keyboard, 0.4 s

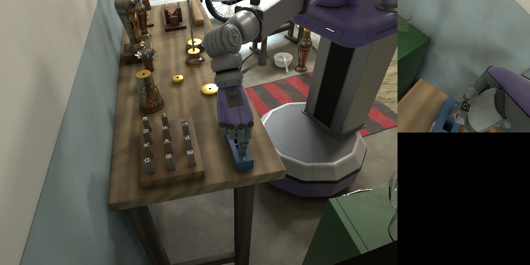R 64 485 479, 5 100 1, 11 1 -99, 0, tips 15 38 122, 16 63 122, 7 33 70, -8 29 64, -18 31 57. Base. Camera 564, -6 69 72, 100 9 0

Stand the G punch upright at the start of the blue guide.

> d1 f9
